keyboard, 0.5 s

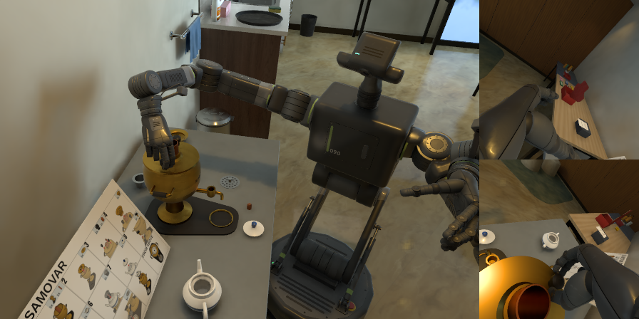R -180 637 833, 1 100 1, 42 0 -91, 27, tips 15 26 124, 24 68 125, 6 67 125, -10 40 66, -21 39 59. L 377 456 472, -93 24 -26, -27 1 96, 96, tips 15 12 123, 21 -106 124, 4 -106 125, -13 -107 122, -28 -104 102. Base. Camera 921, 4 60 80, 100 -6 0

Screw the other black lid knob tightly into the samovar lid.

R> d1 r1 s1 q3 x20 thumb 1 17 -5 index -1 -8 -2 middle -1 -9 -3 ring 0 0 -3 little 0 0 -2
